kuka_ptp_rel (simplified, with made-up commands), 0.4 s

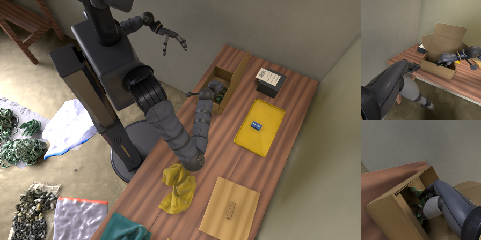R joints 7 43 -38 120 17 -48 3, 463 -153 832, 34 -9 -94, 68 72 18, 9, tips 16 30 124, 16 63 125, 7 43 74, -10 41 66, -21 39 59. L joints -9 39 -1 123 85 -60 6, 383 142 948, -20 -72 -66, -91 39 -14, 96, tips 15 12 123, 21 -106 124, 4 -106 125, -13 -107 122, -28 -105 102. Torso joints 736. Base. Camera -61 -675 1915, 22 40 -89, 85 -53 -3

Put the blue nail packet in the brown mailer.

R: PTP_REL {A1 9.17, A2 2.15, A3 3.24, A4 8.48, A5 13.06, A6 -13.87, A7 2.22}
R: GRIP(47.1)
R: SET_thumb({thumb_x -1.0, thumb_y -9.5, thumb_z 0.4})
R: SET_index({index_x -0.1, index_y 12.0, index_z 0.2})
L: PTP_REL {A1 0.09, A2 -0.01, A3 -0.04, A4 -0.10, A5 0.02, A6 -0.03, A7 -0.02}
